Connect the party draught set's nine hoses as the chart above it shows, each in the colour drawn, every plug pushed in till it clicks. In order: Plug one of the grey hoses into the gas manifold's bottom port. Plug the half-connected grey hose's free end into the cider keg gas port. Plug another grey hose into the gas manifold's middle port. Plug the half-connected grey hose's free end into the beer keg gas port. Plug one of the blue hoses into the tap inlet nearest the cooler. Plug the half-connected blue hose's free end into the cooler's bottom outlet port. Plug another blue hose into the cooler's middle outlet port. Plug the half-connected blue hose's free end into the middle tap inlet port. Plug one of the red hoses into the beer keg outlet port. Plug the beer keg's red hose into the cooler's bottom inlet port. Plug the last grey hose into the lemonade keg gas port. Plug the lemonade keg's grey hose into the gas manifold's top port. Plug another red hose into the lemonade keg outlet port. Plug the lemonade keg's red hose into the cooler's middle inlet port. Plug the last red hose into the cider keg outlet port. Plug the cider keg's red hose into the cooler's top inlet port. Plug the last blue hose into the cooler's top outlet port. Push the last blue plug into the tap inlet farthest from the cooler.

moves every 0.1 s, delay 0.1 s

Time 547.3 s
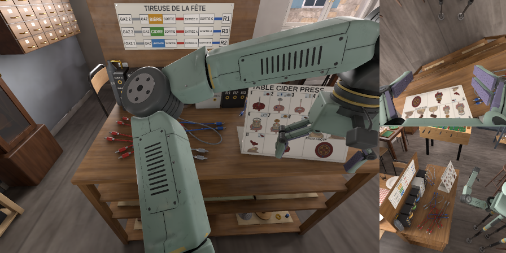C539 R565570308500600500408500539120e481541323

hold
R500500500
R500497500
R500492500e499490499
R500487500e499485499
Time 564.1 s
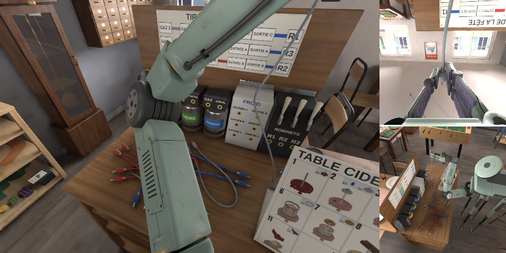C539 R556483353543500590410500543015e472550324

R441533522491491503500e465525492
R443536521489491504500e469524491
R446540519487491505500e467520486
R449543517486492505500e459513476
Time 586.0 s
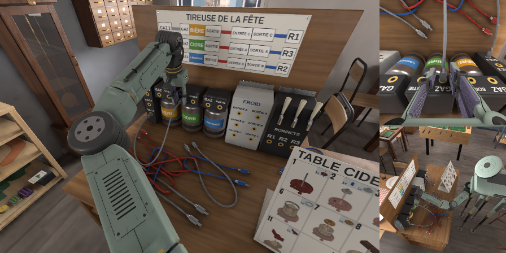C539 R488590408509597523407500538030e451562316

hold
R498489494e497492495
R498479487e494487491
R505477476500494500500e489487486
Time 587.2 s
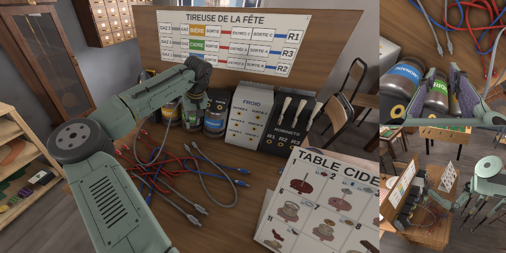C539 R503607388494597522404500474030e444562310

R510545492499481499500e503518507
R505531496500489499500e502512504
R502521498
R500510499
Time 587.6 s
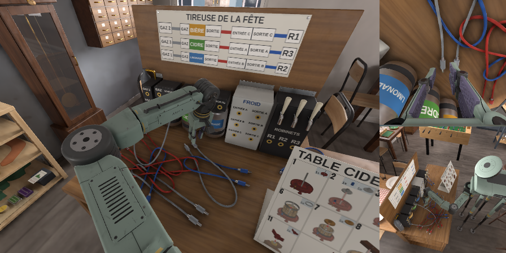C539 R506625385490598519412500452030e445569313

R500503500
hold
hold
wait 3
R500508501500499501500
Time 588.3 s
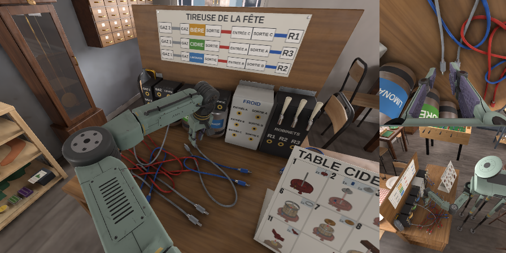C539 R506625385490598519412501452030e445570313

R500516501
R500522501500499500500
R500521501
R500516500
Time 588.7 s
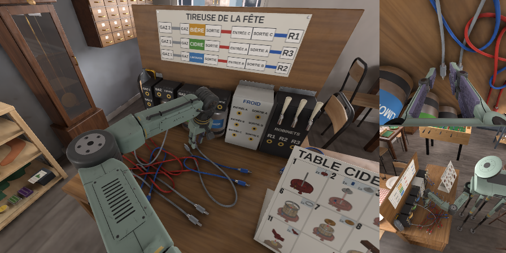C539 R506633385490598518413500451030e445574313

R500511500
hold
hold
R500501500500500500470
hold
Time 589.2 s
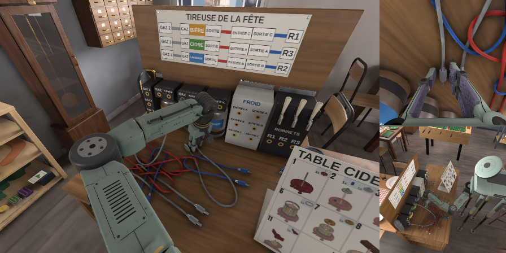C539 R506635385490598519413500451030e445576313

hold
hold
hold
hold
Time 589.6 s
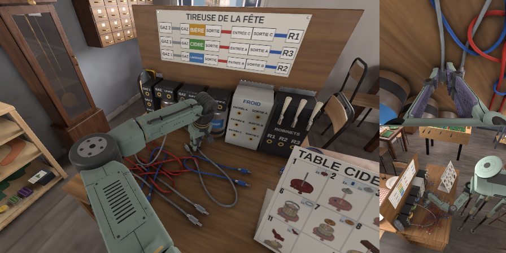C539 R506635385490598519413500451015e445576313

hold
hold
hold
hold
R500487500e501490500
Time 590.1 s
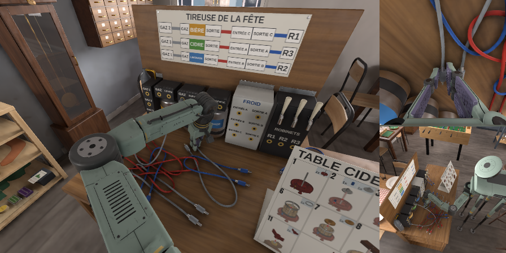C539 R506635385490598519413500451015e445576313

R500471500e501482499
R500452500501501501500e502474498
R500442498502502502500e502471496
R499436494507507504500e497467489
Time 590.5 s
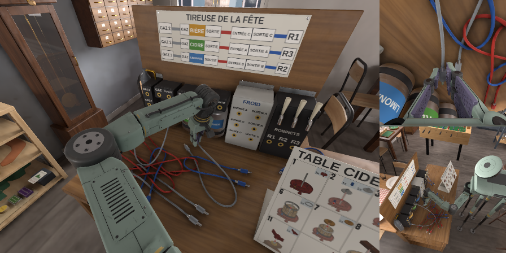C539 R506622385489597520412500452015e446567312

R499434489512512506500e490464480
R499438484517517507500
R499443482521520507500
R498445481523522506500e472486459
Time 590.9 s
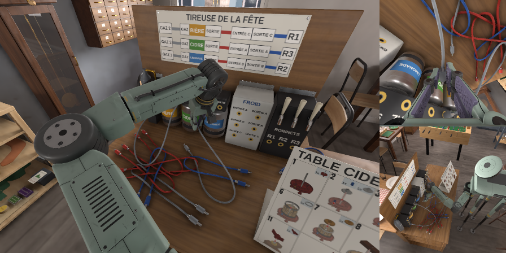C539 R506596380487591540405500469015e439555302

R497444481524522504500e470494456
R497444481524522502500e470505456
R497444483524522500500e470518458
R497445484524522498500e472530461
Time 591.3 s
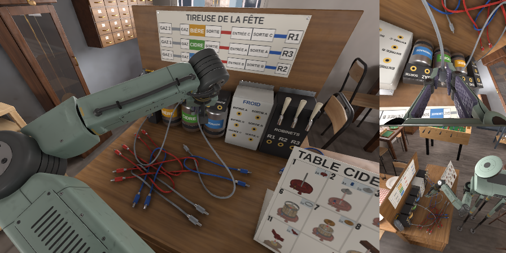C539 R505573372500571571400500500015e427556284

R496444484525523496500e475541464
R497446485525523494500e479550470
R497446485525524492500e485557478
R497450485524524490500e492562488
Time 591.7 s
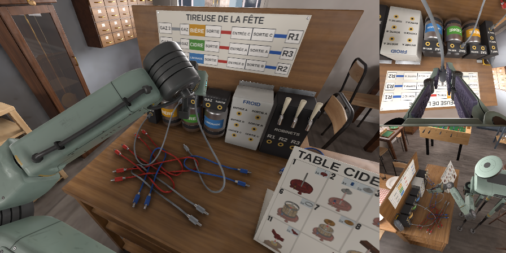C539 R504553366525546585404500528015e420568274

R497451485524524487500e499567498
R497450486522523485500e506559509
R498446488520522484500e511544519
R498442492515517487500e511515525
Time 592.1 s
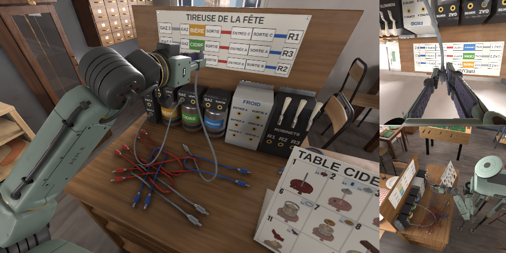C539 R503530358561508579421500561015e420595274

R498436495510512490500e509490528
R500432497506507494500e506467525
R500432498504504496500e505455520
R500431500e507449517
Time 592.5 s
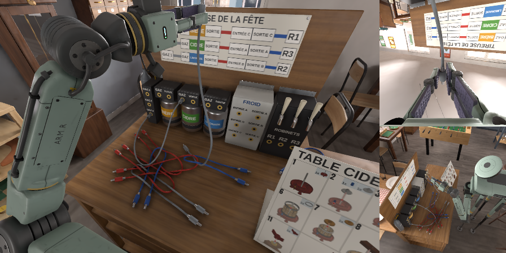C539 R502507356572491569431500572015e422589282

R500433500501501498500e510447514
R500431501e513443511
R500435501e515446507
R500439500e518449506
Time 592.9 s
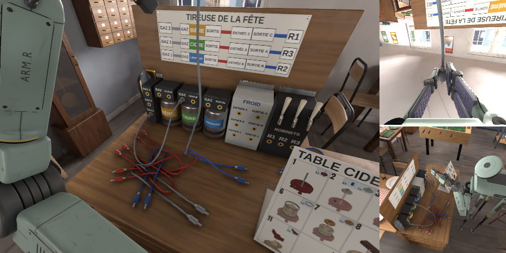C539 R502479356573489567432500574015e426566288

R500447500e518456504
R500458500e516466502
R500471500e512477501
R500486501e506489500
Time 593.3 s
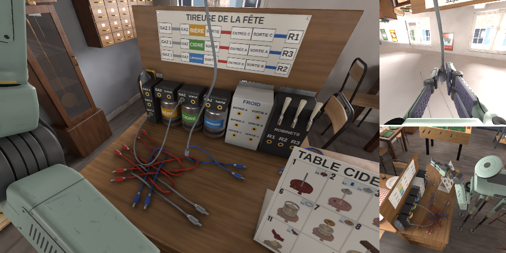C539 R503456356573489567433500574015e434547290

hold
hold
R499500500
hold
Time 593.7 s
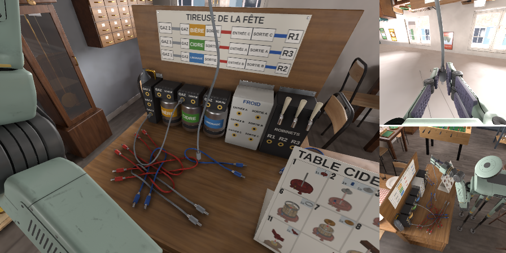C539 R503452356573488567432500573015e436544290

hold
hold
hold
hold
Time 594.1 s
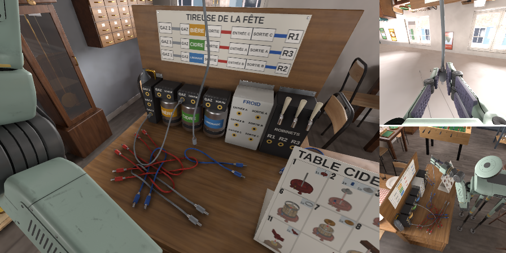C539 R502452356573488567432500573015e436544290

hold
hold
hold
hold
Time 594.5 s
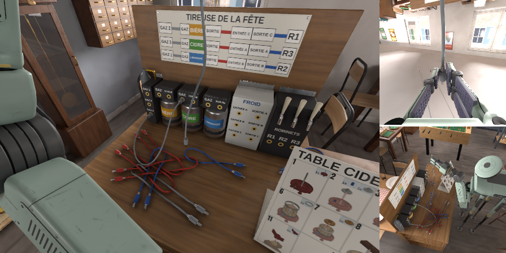C539 R502452356573488567432500573015e436544290

hold
hold
hold
hold
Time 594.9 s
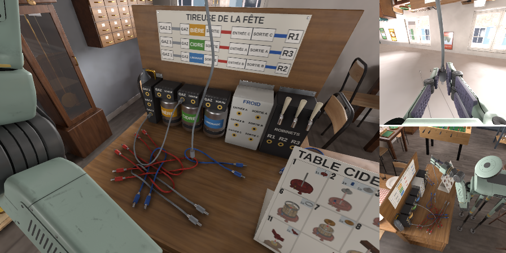C539 R502452356573488567432500573015e436544290

hold
hold
hold
hold
